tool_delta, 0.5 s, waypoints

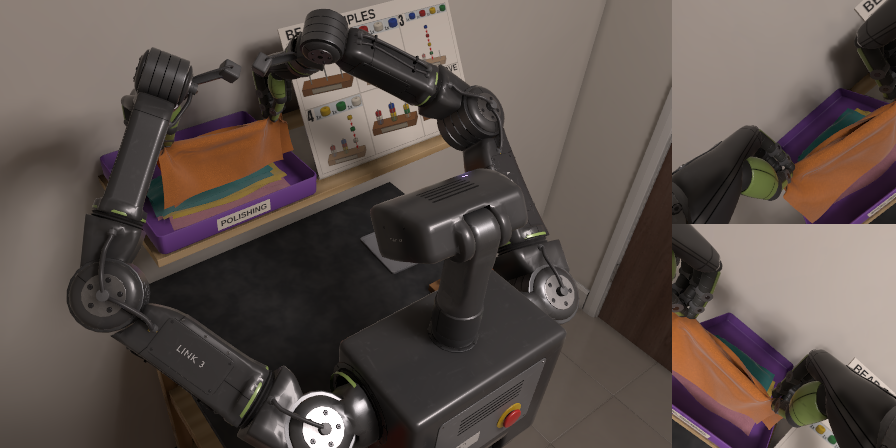R -108 592 1004, -10 99 9, -64 -13 75, 0, tips 15 34 125, 23 46 124, 4 47 126, -13 47 122, -28 49 109. L -270 590 901, -6 99 12, 47 14 -87, 0, tips 16 -45 122, 22 -52 126, 4 -44 124, -13 -47 122, -28 -49 109. Base. Camera 1119, 1 65 76, 100 -2 0

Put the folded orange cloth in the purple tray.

R509485549500500500500t502521493i497491497m500494497r500500500l500500500 L491504545t501488495i498511495m501503498l500500500 B500500500
